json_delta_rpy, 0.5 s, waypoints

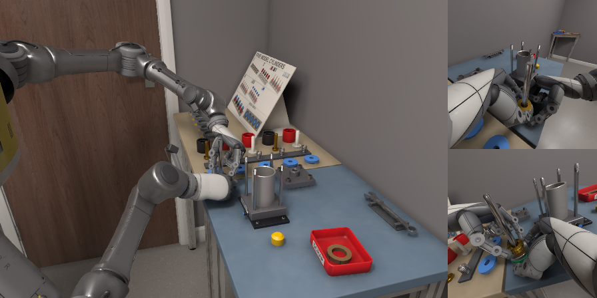R 619 51 16, 31 75 -59, 92 -38 0, 26, tips 14 20 134, 17 78 135, 7 48 68, -11 47 60. L 621 56 49, -41 -46 -79, -75 67 -1, 17, tips 15 -27 134, 16 -73 135, 7 -48 68, -11 -46 61. Base. Camera 444 -741 500, 21 89 -42, 97 -24 -2

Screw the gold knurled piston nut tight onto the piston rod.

{"right": {"position": {"x": -0.1, "y": 0.2, "z": -1.8}, "rotation": {"roll": -0.1, "pitch": -0.1, "yaw": 0.1}, "grip": 0.11, "thumb": {"thumb_x": 3.0, "thumb_y": 24.8, "thumb_z": -5.9}, "index": {"index_x": 2.8, "index_y": -26.0, "index_z": -7.6}, "middle": {"middle_x": 0.0, "middle_y": 0.0, "middle_z": -0.1}, "ring": {"ring_x": 0.0, "ring_y": 0.1, "ring_z": 0.0}}, "left": {"position": {"x": 0.1, "y": -2.7, "z": 1.2}, "rotation": {"roll": 0.1, "pitch": 0.4, "yaw": -24.1}, "grip": 0.03, "thumb": {"thumb_x": 0.0, "thumb_y": -2.8, "thumb_z": -0.5}, "index": {"index_x": 0.7, "index_y": 1.7, "index_z": -0.3}, "middle": {"middle_x": 0.0, "middle_y": -0.8, "middle_z": -0.7}, "ring": {"ring_x": -1.0, "ring_y": -0.4, "ring_z": -0.3}}}
